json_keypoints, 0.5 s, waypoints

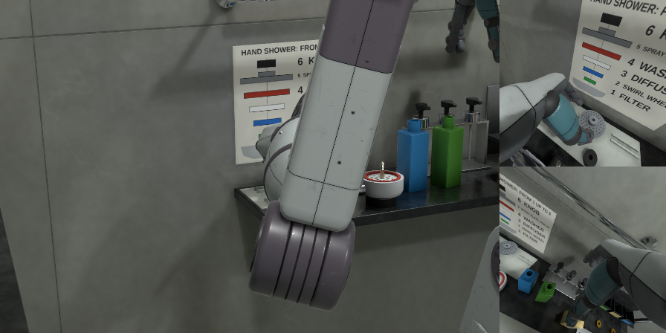R 528 -278 272, 0 0 -100, 100 0 0, 119, tips 21 -14 152, 30 130 154, 6 130 155. L 607 74 58, 46 -53 -72, -75 -66 1, 41, tips 21 -16 153, 21 -100 155, 9 -54 93. Camera -813 755 532, 89 -36 -29, -38 -92 -2
{"right": {"points": [528.1, -278.5, 391.9, 458.6, -278.4, 271.9, 597.6, -278.5, 271.8], "thumb": [21.3, -13.6, 151.9], "index": [30.0, 129.6, 153.6], "middle": [5.7, 130.3, 154.5]}, "left": {"points": [551.9, 137.6, 143.9, 584.0, 54.2, 58.2, 629.8, 94.5, 57.9], "thumb": [21.1, -15.9, 153.0], "index": [21.2, -100.4, 154.6], "middle": [8.7, -54.2, 92.6]}}

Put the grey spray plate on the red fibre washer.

{"right": {"points": [528.1, -278.5, 391.8, 458.5, -278.5, 271.9, 597.5, -278.5, 271.8]}, "left": {"points": [567.4, 120.6, 130.5, 599.3, 37.1, 44.8, 645.4, 77.6, 44.4], "thumb": [21.1, -15.6, 153.0], "index": [21.3, -100.6, 154.6], "middle": [8.8, -54.5, 92.5]}}
